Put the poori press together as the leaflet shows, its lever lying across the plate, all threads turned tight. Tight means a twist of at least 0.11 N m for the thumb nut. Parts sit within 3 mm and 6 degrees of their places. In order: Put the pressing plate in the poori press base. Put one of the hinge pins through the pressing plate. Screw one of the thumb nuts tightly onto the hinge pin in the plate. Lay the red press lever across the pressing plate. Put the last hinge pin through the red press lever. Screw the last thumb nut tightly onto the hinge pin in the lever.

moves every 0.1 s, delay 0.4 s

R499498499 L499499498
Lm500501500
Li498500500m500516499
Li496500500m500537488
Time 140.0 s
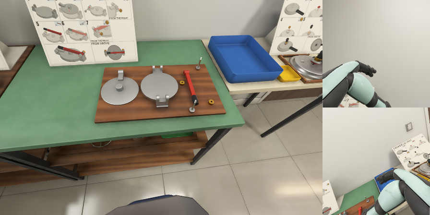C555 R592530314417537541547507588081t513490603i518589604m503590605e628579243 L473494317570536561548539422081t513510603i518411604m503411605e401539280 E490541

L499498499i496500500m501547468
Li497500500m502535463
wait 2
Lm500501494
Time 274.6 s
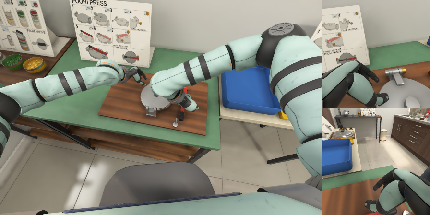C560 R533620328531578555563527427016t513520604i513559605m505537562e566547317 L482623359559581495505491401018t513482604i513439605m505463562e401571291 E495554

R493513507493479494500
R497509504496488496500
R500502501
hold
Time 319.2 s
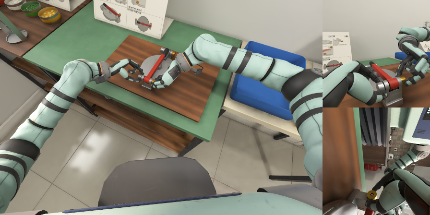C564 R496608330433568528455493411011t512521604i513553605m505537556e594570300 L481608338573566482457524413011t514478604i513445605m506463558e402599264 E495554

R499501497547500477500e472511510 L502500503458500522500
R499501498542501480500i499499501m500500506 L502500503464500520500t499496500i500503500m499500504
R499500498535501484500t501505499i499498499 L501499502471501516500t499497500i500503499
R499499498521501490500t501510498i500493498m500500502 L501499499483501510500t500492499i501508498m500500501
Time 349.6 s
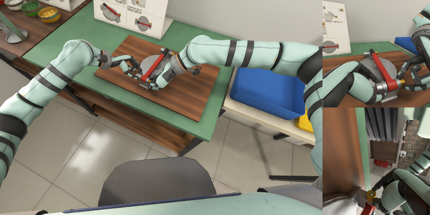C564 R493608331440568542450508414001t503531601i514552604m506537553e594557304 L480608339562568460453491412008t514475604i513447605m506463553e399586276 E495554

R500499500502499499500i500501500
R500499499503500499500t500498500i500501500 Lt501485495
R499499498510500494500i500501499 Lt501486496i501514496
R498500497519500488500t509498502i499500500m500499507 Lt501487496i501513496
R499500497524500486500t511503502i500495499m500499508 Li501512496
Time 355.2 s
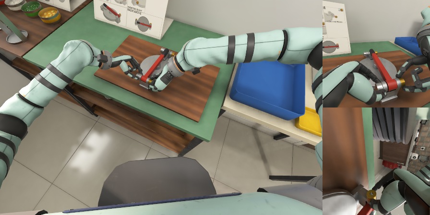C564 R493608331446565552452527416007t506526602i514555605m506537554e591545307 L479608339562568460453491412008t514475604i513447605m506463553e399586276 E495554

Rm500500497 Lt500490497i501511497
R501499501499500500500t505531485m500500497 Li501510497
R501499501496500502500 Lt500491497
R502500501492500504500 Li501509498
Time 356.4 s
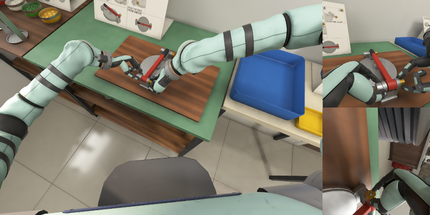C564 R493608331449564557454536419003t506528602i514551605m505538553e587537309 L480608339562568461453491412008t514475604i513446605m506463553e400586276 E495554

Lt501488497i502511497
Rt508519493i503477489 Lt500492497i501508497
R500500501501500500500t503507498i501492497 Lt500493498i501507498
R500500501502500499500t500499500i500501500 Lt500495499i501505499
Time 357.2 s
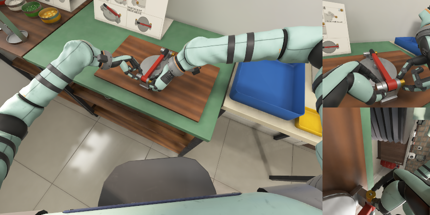C564 R493608331444566549451521415002t503530601i515552605m505538553e591546307 L480608339562568461453491412008t514475604i513446605m506463553e400586276 E495554

R499499499508500495500t510512498i501483494m500499507
R500499498508500495500t509516496i502482493m500500502 Lt501485495i502513496
Rt506515496i502485495m500500497 Lt501484495i502514496
Rt506517494i503482493 Li502515495
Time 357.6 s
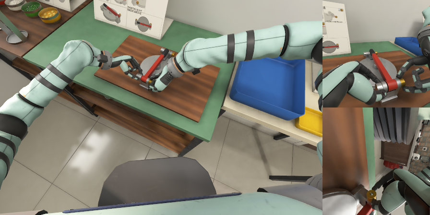C564 R493608331446565553452528417006t503528601i514554605m505537553e590543308 L480608339562568460453491412008t514475604i513447605m506463553e400586276 E495554

R501500500499500500500t506520492i504479491m500500497 Lt500485495
R501500500497500501500t506523490i504476489 Lt500487496i502514496
R501500500494500503500t507526489i505473487m500500498 Lt500488496i502512496
R501500501489500506500t508528487i506471485m500501498 Lt500489497i501511497
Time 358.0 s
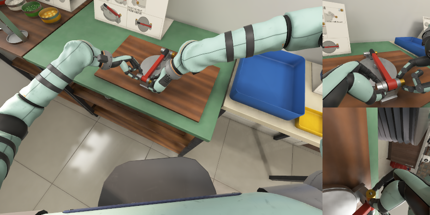C564 R493608331449563559454538420004t507528603i513552605m506537557e587536309 L480608339562568461453491412007t514474604i513446605m506463553e400586276 E495554

R502500502482500510500t508528487 Lt500490497i501510497
R502500503476500514500
R501500503478500513500i505471484 Lt500491498i501509498
R500500502484500510500
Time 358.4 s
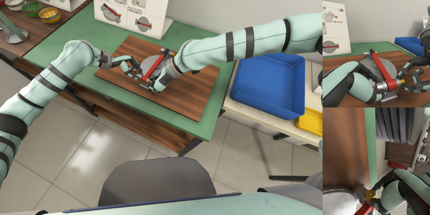C564 R493608331447565555453531417002t506529602i514551605m506537554e588539309 L480608339562568461453491412008t514474604i513446605m506463553e400586276 E495554

R499499501492499506500e499522496 Lt500491498i501508498
R500501501497499503500t510526488i505469483 Lt500492498i501507498
Rt509527487i505471484 Lt500495498i501506498
Lt500496499i501505499m500500501
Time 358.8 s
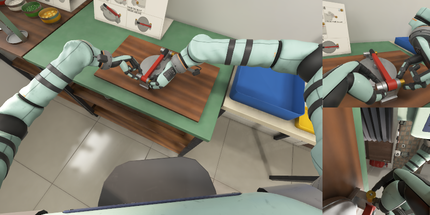C564 R493608331436569534450497413000t502532601i514552605m506538553e593555305 L479608339562568461453491412008t514475604i513446605m506463553e399586276 E495554

Rt507521491i504477489 Lm500500502
R500502500501500499500t502507498i501492497 Lt500493498i501508498
R500503500t500499500i501500500 Lt500489497i502511497
R500502501502499499500t501498500i501501500e497507499 Lt500490497m500500499
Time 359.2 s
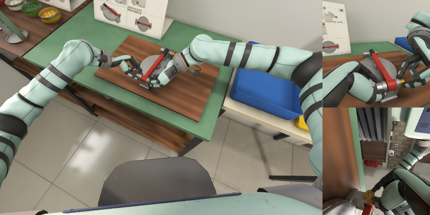C564 R493607331433567531450490414000t504532602i514550605m506538553e593560304 L480608339562568461453491412009t514475604i513446605m506463553e400586276 E495554

R499501500504499498500i501501499e498506500
R499501499512500493500t502497500 Li501510497
R499501498521500488500t510498503i499502500m500499509
R498500497525500485500t511495504i499503501
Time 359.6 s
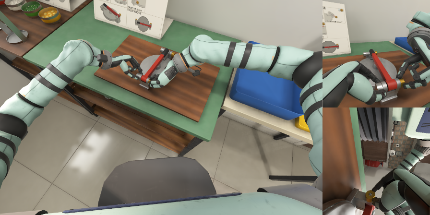C564 R493607331434568532450492414001t502531601i513552605m506538553e594560304 L479608339562568461453491412008t514475604i513446605m506463555e400586276 E495554

R498500496524500486500t510503501i500496499m500500506
R499500498514500492500
Rt505509498i501493498m500500499
R501499498499500500500t504510498i501493499m500500498
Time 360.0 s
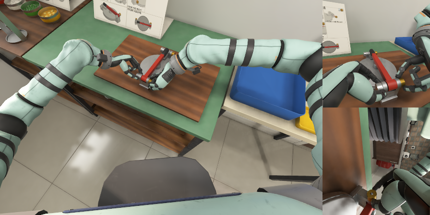C564 R493608331443567547451519415006t504528602i513555605m506536558e593555305 L480608339562568461453491412008t514475604i513446605m506463554e399586276 E495554

R501499499497500501500i501492498
R501499500494499503500t504512497i501492498
R501499500490499506500t504513496i501491497m500500499
R502499501482500510500t504514496i501490497m500500499
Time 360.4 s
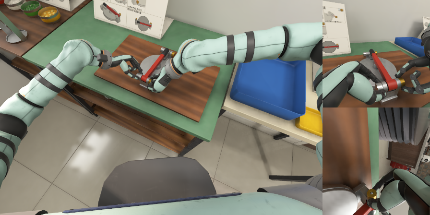C564 R493608331449563559454538420008t509525604i513554604m506537561e590544308 L480608339562568460453491412008t514475604i513446605m506463554e400586276 E495554

R502499501476500514500t504515496i501489497m500500498
R502499501478500514500t505515495i502488496
R501498500484500510500t506516495i502486495
R500498500492500506500
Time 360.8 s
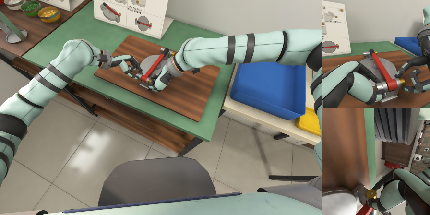C564 R493608331446566553453528416007t509525604i513554605m506537559e592548307 L480608339562568461453491412008t514475604i513446605m506463554e400586276 E495554

R500498499497500503500t508516495i502484494
Rt508517494i501483493m500500499
Rt509518494i502482493 Lt500489497i502510497m500499499
Rt507514496i501486495 Lt500491498i501508498
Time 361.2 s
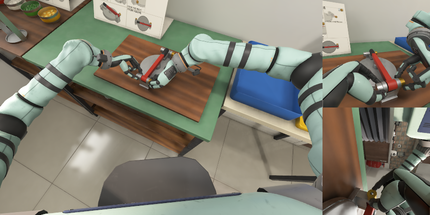C564 R493608331434568531451492413005t507527603i514554605m506537557e593561303 L480608339562568460453491412008t514475604i513447605m506463554e399586276 E495554

Rt502505499i501495499 Lt500497499i500503499m500501500
Rt500499500i500501500m500500501e498507498 Lt500501500i500499500m500501501
Rt500499500i500501500 Lt500501500i500499500
Rt500498500i500502500 Lt500502500i500498500
R500500499t500498500i500502500 Lt500502500i500498500
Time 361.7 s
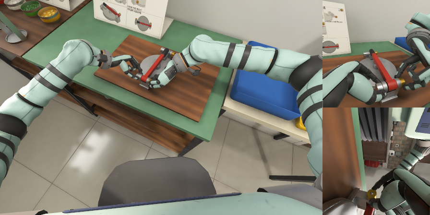C564 R493608331433568531451491414005t507527603i515554605m506537556e593563303 L480608339562568460453491412009t514475604i513446605m506462553e399586276 E495554

Rt501494500i500505500m500500501 Lt500504500i500496500
Rt504493501i499503500m500500503 Li500496500
Rt505494501i499502500m500500504 Lm500500504
Rt505497501i499501500 Lt499502500i500498500m500500505
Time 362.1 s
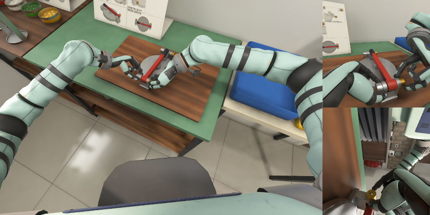C564 R493608331433568530451490413009t506525603i514556605m506537557e593564303 L480608339562568460453491412012t514478604i513444605m506463554e400586276 E495554

Ri499501500m499500502 Lm500500505
R500498499 Lm499500505
Re498505499 L500498499
Rm500500501
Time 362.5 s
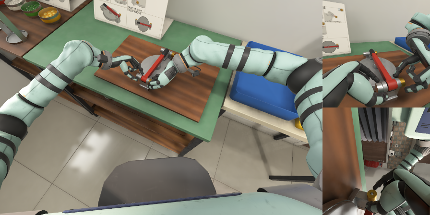C564 R493608331433568530451490413017t510518604i514560605m506537560e593565302 L480608339562568461453491412017t514481604i513440605m506463556e400586276 E495554

R501497497 L499495498m500500501
R505487487 L492481494
R509477474 L484465488
R508474460 L479460473e473483487
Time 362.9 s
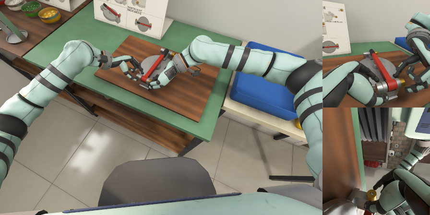C564 R493608331433568530451490413018t512518605i513560605m505537562e593565302 L480608339562568461453491412018t513482604i513439605m505463561e400586276 E495554

R505475449t501498500i500502500 L477466459t500503501i500497500e468486476
R502479444t501492500i500508500 L479487456499501500500t500509501i500491500e472494469
R501486444t500491500i500510500 L483507461t500509500i500491500
R500495449e505486498 L491509477t500507500
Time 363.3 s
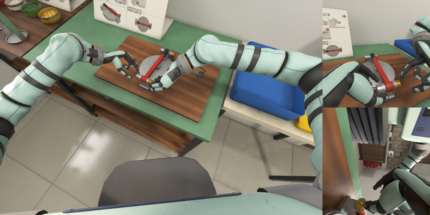C564 R495603325433568531451490414018t512518605i513561605m505537562e598562300 L476600336562568461454491412018t513482604i513439605m505463562e395582274 E495554

R499501458
R500502475i500501500 L500500500
hold
R500499497
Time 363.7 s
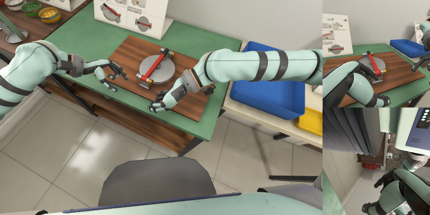C564 R497594300433568531450491414030t513511605i513569606m505537562e606554297 L467595319562568461454491412030t513490605i513431606m505463562e382579262 E495554

hold
hold
hold
L501499499
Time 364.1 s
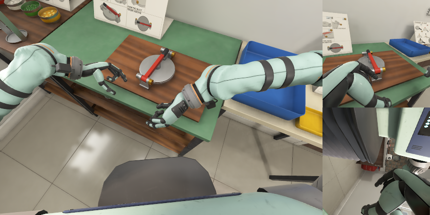C564 R497595291433568531451490414033t512508605i513571605m505537562e607550297 L466595318562568460453491412033t513492605i513430605m505463562e381579260 E495554

hold
hold
hold
hold
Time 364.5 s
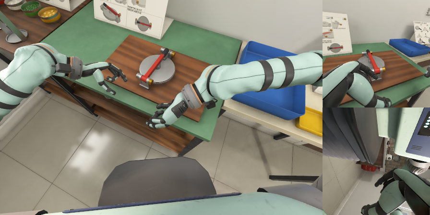C564 R497595291433568530451490413033t512508605i513571605m505537562e607550297 L466595318562568460453491412033t513492605i513430605m505463562e382579260 E495554

hold
hold
hold
hold
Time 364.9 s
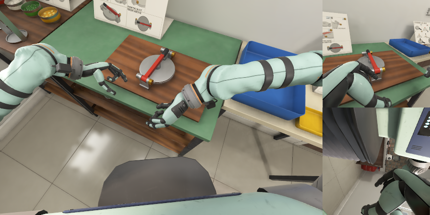C564 R497595291433568530451490413033t512508605i513571605m505537562e607550297 L466595318562568460453491412033t513492605i513430605m505463562e382579260 E495554

done
